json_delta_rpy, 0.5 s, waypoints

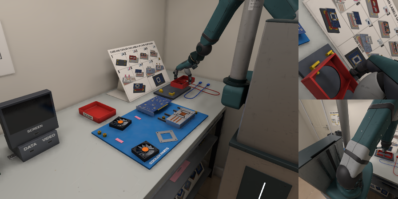R 216 520 91, 24 0 -97, -1 100 0, 74, tips 15 5 125, 20 95 127, 4 92 126. Base. Camera -760 23 478, 72 55 -43, 61 -79 2

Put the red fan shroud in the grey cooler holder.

{"arm": {"position": {"x": 9.8, "y": 67.3, "z": 1.4}, "rotation": {"roll": 0.4, "pitch": 0.1, "yaw": 0.6}, "grip": 0.61, "thumb": {"thumb_x": 0.3, "thumb_y": 16.6, "thumb_z": -0.8}, "index": {"index_x": 0.4, "index_y": -4.9, "index_z": 0.9}, "middle": {"middle_x": 0.1, "middle_y": -10.9, "middle_z": -1.2}}}
